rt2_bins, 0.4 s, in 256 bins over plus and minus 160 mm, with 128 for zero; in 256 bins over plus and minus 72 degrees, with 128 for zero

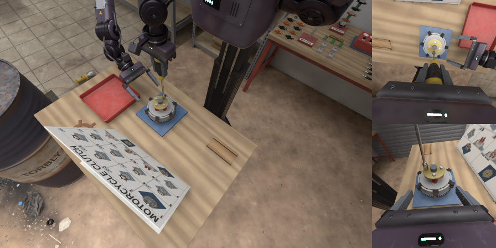R 337 -178 936, 0 84 -54, 100 -1 0, 110. L 319 -91 1104, -1 -1 -100, 4 -100 1, 29. Base. Camera 611 255 1539, -38 -28 -88, -65 76 4

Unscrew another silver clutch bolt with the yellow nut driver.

0 128 128 128 128 128 128 0 127 129 128 128 129 213 254 128 128 128
